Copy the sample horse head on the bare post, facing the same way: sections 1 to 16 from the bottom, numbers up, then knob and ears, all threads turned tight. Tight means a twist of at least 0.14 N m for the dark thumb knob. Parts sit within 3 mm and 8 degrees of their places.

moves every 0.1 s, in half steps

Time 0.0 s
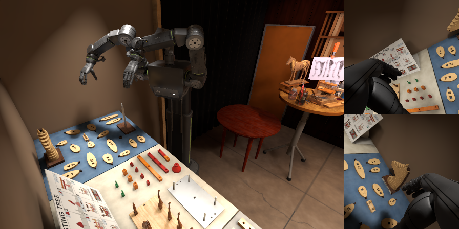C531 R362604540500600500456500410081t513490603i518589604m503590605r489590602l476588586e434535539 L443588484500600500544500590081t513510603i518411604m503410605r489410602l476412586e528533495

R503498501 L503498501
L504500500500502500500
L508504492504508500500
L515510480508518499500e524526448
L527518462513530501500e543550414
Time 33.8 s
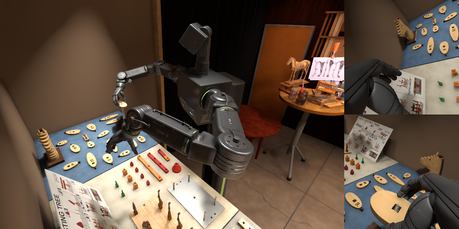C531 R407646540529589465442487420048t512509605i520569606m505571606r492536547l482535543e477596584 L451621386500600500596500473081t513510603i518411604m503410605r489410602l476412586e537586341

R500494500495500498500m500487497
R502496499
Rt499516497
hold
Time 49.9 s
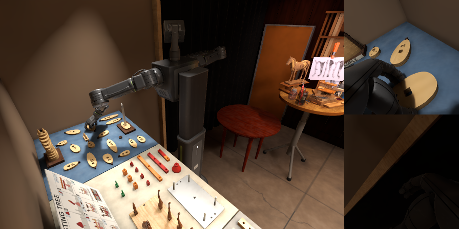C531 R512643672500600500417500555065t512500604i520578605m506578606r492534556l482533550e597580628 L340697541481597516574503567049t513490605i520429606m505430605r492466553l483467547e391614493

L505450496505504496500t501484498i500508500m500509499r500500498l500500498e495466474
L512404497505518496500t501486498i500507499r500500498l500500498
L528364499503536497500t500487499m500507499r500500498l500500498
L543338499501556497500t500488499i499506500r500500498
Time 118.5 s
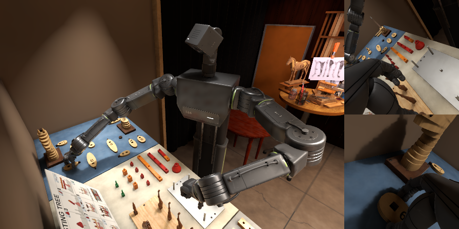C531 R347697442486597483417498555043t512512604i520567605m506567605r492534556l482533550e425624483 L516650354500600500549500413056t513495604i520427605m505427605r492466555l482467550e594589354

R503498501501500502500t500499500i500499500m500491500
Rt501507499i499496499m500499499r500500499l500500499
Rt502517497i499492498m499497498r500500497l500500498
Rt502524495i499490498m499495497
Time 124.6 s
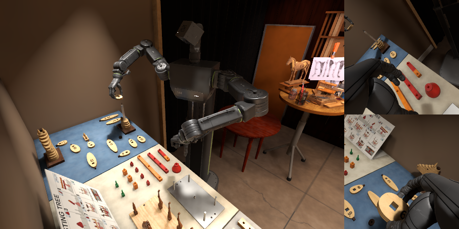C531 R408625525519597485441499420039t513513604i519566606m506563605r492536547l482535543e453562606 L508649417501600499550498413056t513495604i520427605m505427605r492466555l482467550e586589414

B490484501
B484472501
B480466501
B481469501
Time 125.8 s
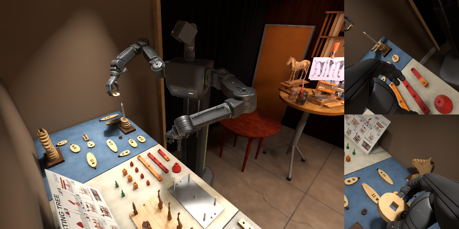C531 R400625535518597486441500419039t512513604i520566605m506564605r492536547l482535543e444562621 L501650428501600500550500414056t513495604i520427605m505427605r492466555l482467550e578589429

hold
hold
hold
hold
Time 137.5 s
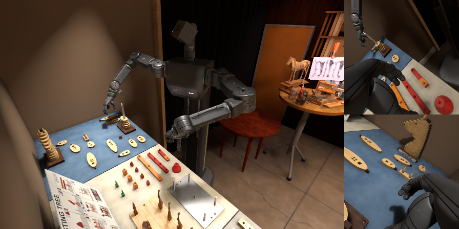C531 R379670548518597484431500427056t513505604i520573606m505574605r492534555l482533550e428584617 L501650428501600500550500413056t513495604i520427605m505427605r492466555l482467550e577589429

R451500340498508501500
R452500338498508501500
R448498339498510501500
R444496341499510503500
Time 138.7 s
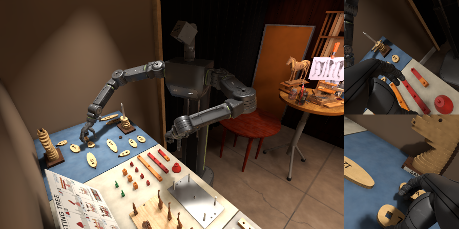C531 R360689489517597481424501435056t513505604i520573606m505574605r492534555l482533550e404610568 L501650428500600500550500413056t513495604i520427605m505427605r492466555l482467550e578589429

R500532500
R501510502
hold
hold
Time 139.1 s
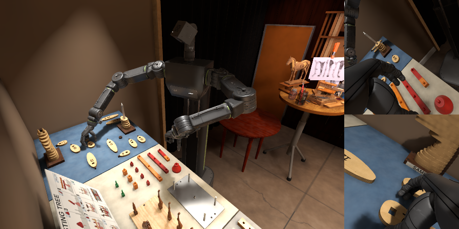C531 R359693489516597482423500436056t513505604i520573606m505574605r492534555l482533550e405612566 L501650428500600500550500413056t513495604i520427605m505427605r492466555l482467550e578589429

hold
hold
R502514504497500503500t500503500i500498500m500497500
R502528504494500507500t500509500i500493500m500492500
R502530504t500512500i500489500m500488500
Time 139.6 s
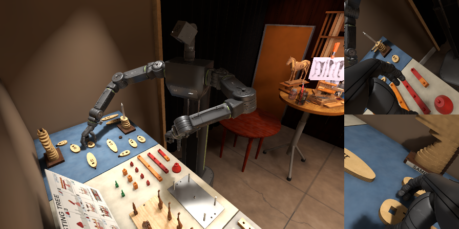C531 R359695489514597481423498436051t513508605i520571606m505571605r492534555l482533550e405613566 L501650428500600500550500413056t513495604i520427605m505427605r492466555l482467550e578589429

Rt500512500i500489500m500488500
Rt500510500i500488500m500488500
Rt500503499i500498499m500499499
Rt500513498i499495499m500496498r500500498l500500498
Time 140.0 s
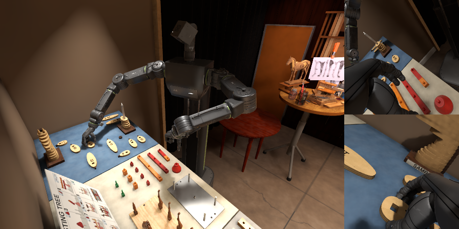C531 R358697489513597479423496436037t513513605i520563606m506563606r492534555l482533550e405614565 L501650428500600500550500413056t513495604i520427605m505427605r492466555l482467550e578589429

Rt501522495i499492498m499493497
Rt502523495i499490498m499491497r500500497l501500498
Rt502524494i499487497m499488497l501501498
R503486503t501519496i499489498m500490498r500500498
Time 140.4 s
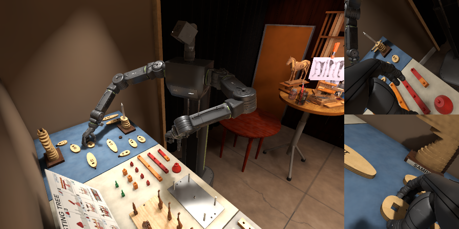C531 R359697489513597479423496436036t513515604i520564605m505563605r492534553l482533548e405614565 L501650428500600500550500413056t513495604i520427605m505427605r492466555l482467550e578589429

R503462503501500497500t501516497i499491498m500492498r500500498l500500498
R509432511503496497500t501514498i499492499m500493499r500500498l500500498
R519404529505492496500t501513498i500493499m500494499r500500498
R531384547503486497500t501512498i500494499m500495499r500500498l500500498
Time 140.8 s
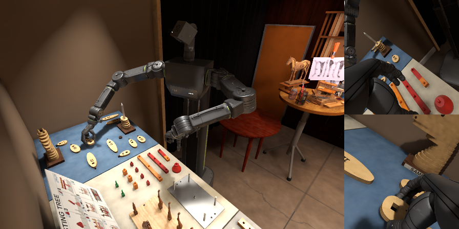C531 R359690490514597481424498435036t513514605i520563605m505563606r492534550l482534545e404610570 L501650428501600500550500413056t513495604i520427605m505427605r492466555l482467550e578589429

R540368561503480497500t501511498r500500498
R544358571501478497500r500501498l500501498
R545354574501476497500t501510498i499495499
R547352573499476498500m500496499
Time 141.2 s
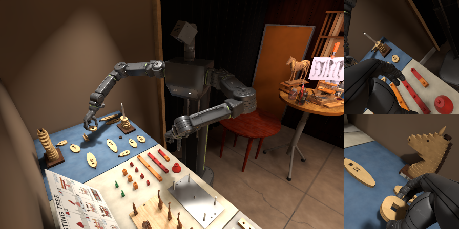C531 R365668501517597484432499427037t513514604i520563605m505563606r492534548l482535543e407597587 L501650428500600500550500413056t513495604i520427605m505427605r492466555l482467550e578589429

R547352573499476498500r499501499
R546352572499476498500t500510499
R546352572501476497500e552458580
R542366567501478497500t500509499r500501500
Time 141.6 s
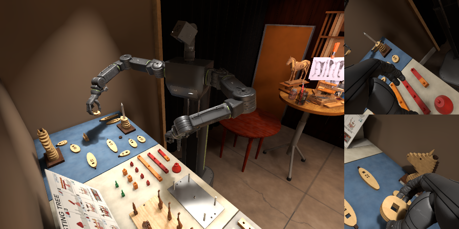C531 R372645513518597486441499419037t513514604i520563605m505563606r491535547l482535543e414587601 L501650428501600500550500413056t513495604i520427605m505427605r492466555l482467550e578589429

R537388556501480497500
R526422541499486498500
R517454523
hold
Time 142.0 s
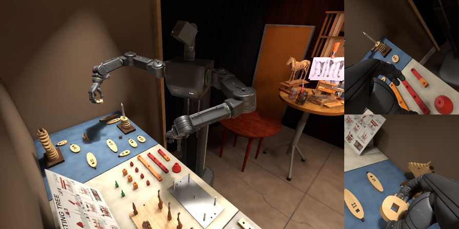C531 R376630521520597487448499414037t513513604i520563605m505563606r491536547l482535543e420584608 L501650428500600500550500413056t513495604i520427605m505427605r492466555l482467550e578589429

hold
hold
R503496501
B500501499
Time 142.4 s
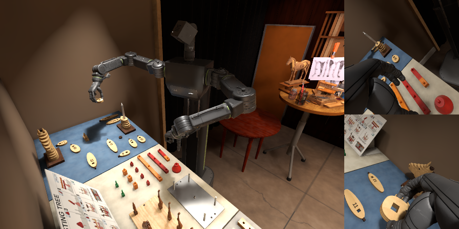C531 R376629521521597487449500414037t513513604i520563605m505563606r491536547l482535543e420584609 L501650428501600500550500413056t513495604i520427605m505427605r492466555l482467550e578589429

B504509490
B510522474
B517536458
B520543450
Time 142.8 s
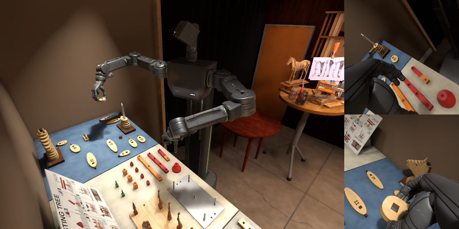C531 R381629526520597485442500419037t513513604i520563605m505563606r491536547l482535543e429584609 L497650423501600500542500409056t513495604i520427605m505427605r492466555l482467550e575590420

B520541452
B515532463
B508517480
B504512486
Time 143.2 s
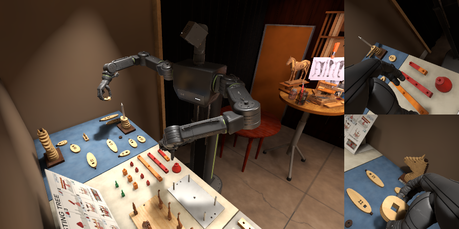C531 R388628526518597484435500424037t513514604i520563605m505563606r491536547l482535543e445584607 L494651414500600501534501406056t513495604i520427605m505427605r492466555l482467550e569589403

B506520476
B510534459
B513543450
B513544451
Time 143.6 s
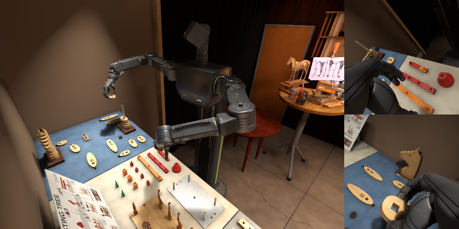C531 R396629534516597482426500432037t513513604i520563605m505563606r491536547l482535543e460584606 L489650410500600500523500403056t513495604i520427605m505427605r492466555l482467550e564590391

B511535461
B506519479
L491494519
hold
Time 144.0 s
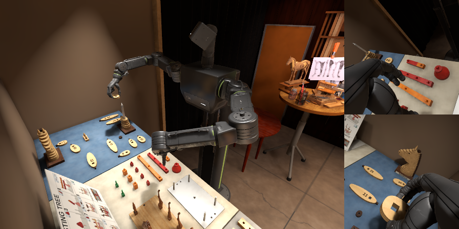C531 R400629535515597481423500437037t513514604i520563605m505563606r491536547l482535543e471584604 L486650406501600500518500402056t513495604i520427605m505427605r492466555l482467550e558589382

hold
hold
hold
hold
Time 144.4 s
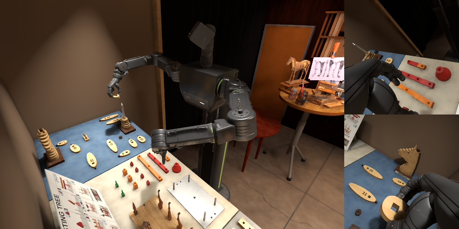C531 R401629536515597481423500436037t513513604i520563605m505563606r491536547l482535543e471584604 L486650407500600500518500402056t513495604i520427605m505427605r492466555l482467550e559589382

Rt502509499
hold
hold
hold
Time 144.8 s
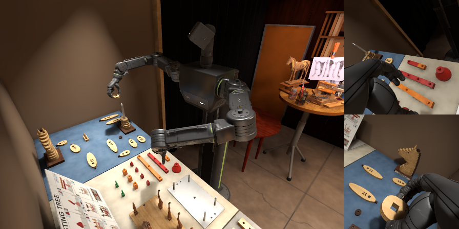C531 R400629536515597481423500437037t514513605i520563605m505563606r491536547l482535543e471584604 L486650407501600500518500402056t513495604i520427605m505427605r492466555l482467550e559589382

hold
hold
R503516501
R500536504t499509499i500496500
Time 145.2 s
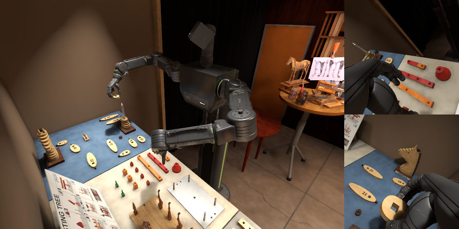C531 R400630536515597481423500436037t514513605i520563605m505563606r491536547l482535543e471584604 L486650407500600500518500402056t513495604i520427605m505427605r492466555l482467550e559589382

R501550506
R500550504
R502534504
hold
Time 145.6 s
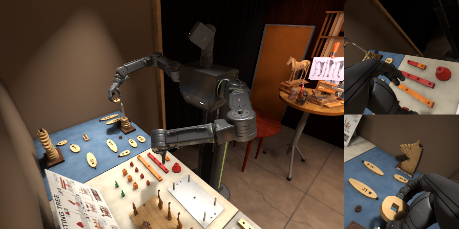C531 R400638537515597481423500436037t513513605i520564606m505563606r491536547l482535543e470584604 L486650407501600500518500402056t513495604i520427605m505427605r492466555l482467550e559589382

R504504500
hold
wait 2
R527506512501498502500t501517497i499492499m500492498r500500501l500500501
R549514522500496504500t502527493i499487497m499488495
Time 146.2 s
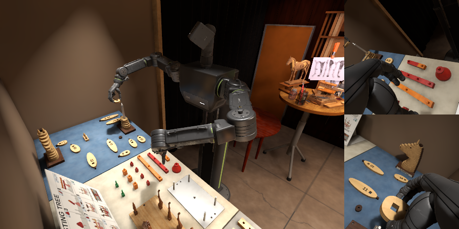C531 R400638537515597481423500436037t513514605i520563606m506563606r491536548l482535543e471584604 L486650407501600500518500402056t513495604i520427605m505427605r492466555l482467550e559589382

R549522522t503530491i498485497m499486495
R532528514t503530491m499485495r500500499
R513532505i498485496m500486495l500500499
R504534500
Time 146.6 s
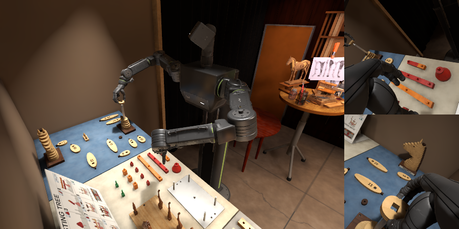C531 R406643540513597481424498435035t514515605i519563606m505562605r492536548l482535544e476583606 L486650407500600500518500402056t513495604i520427605m505427605r492466555l482467550e559589382

R502534499
R503530501
R505522502
R504514500
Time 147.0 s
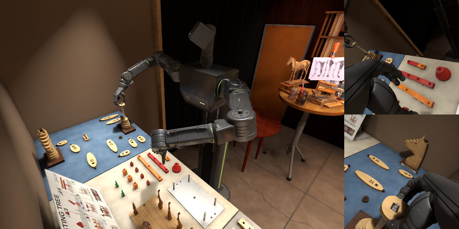C531 R406648540514597481424498435035t514514605i519563605m505562605r492536547l481535543e475583606 L486650407500600500518500402056t513495604i520427605m505427605r492466555l482467550e559589382

hold
hold
hold
R504530498
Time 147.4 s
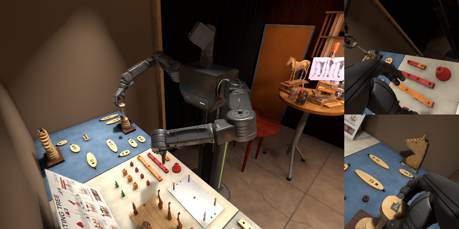C531 R406649540514597481424498435035t514514605i519563605m505562605r492536547l481535543e474583606 L486650407501600500518500402056t513495604i520427605m505427605r492466555l482467550e559589382

R502564499
R502600499
R502616499
R504614500t501530491i499486497
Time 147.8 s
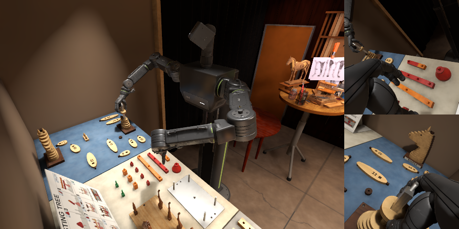C531 R406664540514597481424498435035t513514605i519562605m505562605r492536547l481535543e470586603 L486650407500600500518500402056t513495604i520427605m505427605r492466555l482467550e559589382

R503598501t501523494i500489498m500490497
R503564501t500508499i500496500m500496499
R503534501t501499500i499500500m500501500
Rt501499500i499501500
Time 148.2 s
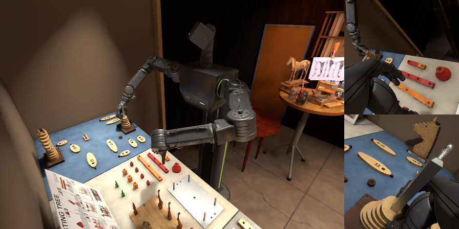C531 R406675540514597481424498435038t513512605i519564605m505563605r492536547l481535543e465590601 L486650407501600500518500402056t513495604i520427605m505427605r492466555l482467550e559589382

Rt501499500i499502500m500502500
Rt500498500i500503500m500502500
Rt500494500i500506500m500506500r500499501l500500501
Ri501507500m500507500r500499504
Rt500496500i501504500r500499503l501498504
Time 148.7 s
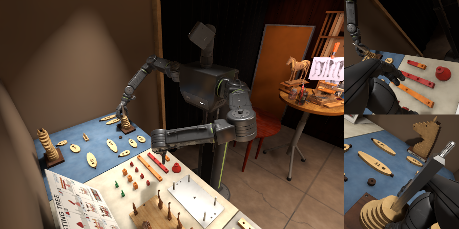C531 R406675540514597481424498435049t513507605i519570605m505569605r492535548l481535543e465590600 L486650407501600500518500402056t513495604i520427605m505427605r492466555l482467550e559589382

Rt500499500r500499506l501499503
Rl501499505
Rt500501500
Rr500500502l500499503
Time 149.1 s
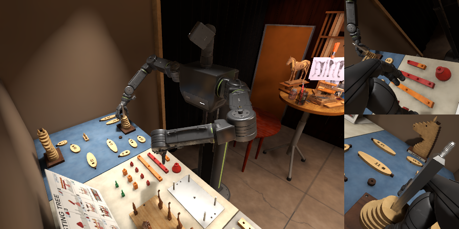C531 R406675540514597481424498435052t513506605i520571605m506571605r492534554l482533548e465590600 L486650407501600500518500402056t513495604i520427605m505427605r492466555l482467550e559589382

Rl500500501
Rl500500501
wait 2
R494476511502500499500t500499500i500502500m500502500
R485452522
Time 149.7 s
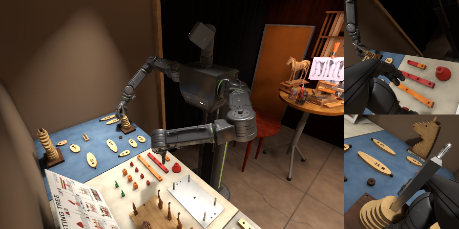C531 R405674541514597482424499435053t513507605i520572605m506572605r492534555l482533550e465590601 L486650407501600500518500402056t513495604i520427605m505427605r492466555l482467550e559589382

R477430532501500497500
R475414533501500497500
R484386522
R492358508500498500500e537480519
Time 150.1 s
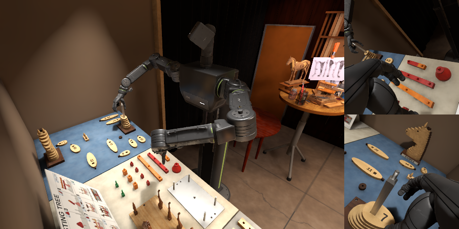C531 R401659545515597482424500435054t513506605i520573605m506573605r492534555l482533550e469587603 L486650407501600500518500402056t513495604i520427605m505427605r492466555l482467550e559589382

R504342483500490500500e528484514
R513346460500478500500e511496506
R523382422500458500500
R529426391500442500500
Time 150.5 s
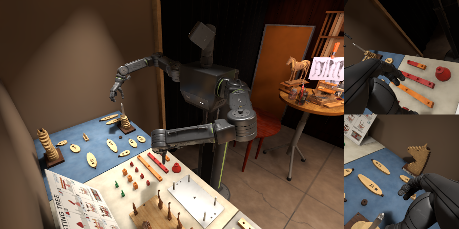C531 R403636538517597485434500425054t513506605i520573605m506573605r492534555l482533550e472585605 L486650407500600500518500402056t513495604i520427605m505427605r492466555l482467550e559589382

R537466358499424498500
R541492338499414498500
R544520331499410498500
R546546334499412498500
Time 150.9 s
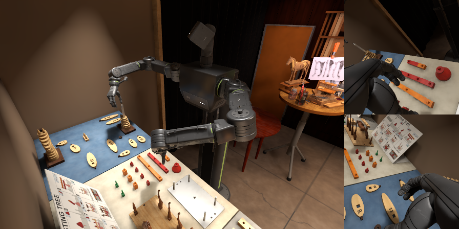C531 R410636513523597495475501403054t513506605i520573605m506573605r492534555l482533550e457590594 L486650407501600500518500402056t513495604i520427605m505427605r492466555l482467550e559589382

R544574344497418499500
R542596355497424499500
R539614368498430501500
R536626376498436501500e440568360
